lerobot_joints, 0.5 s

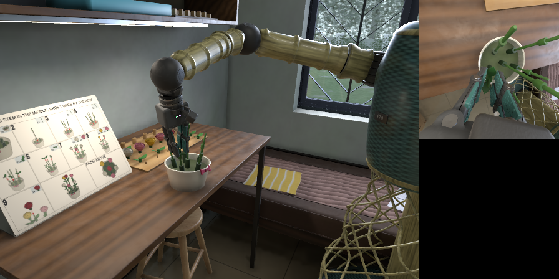R joints 102 16 72 77 -77 -94 119, 830 -7 156, -11 -23 -97, -87 -45 21, 20. Torso joints 612. Camera 839 855 493, -11 -93 -34, -99 11 2
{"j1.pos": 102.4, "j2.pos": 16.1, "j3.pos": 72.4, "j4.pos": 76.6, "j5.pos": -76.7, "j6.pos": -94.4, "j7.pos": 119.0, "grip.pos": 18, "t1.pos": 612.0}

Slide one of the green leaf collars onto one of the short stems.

{"j1.pos": 102.4, "j2.pos": 16.1, "j3.pos": 72.4, "j4.pos": 76.5, "j5.pos": -76.8, "j6.pos": -94.4, "j7.pos": 118.9, "grip.pos": 31, "t1.pos": 611.9}
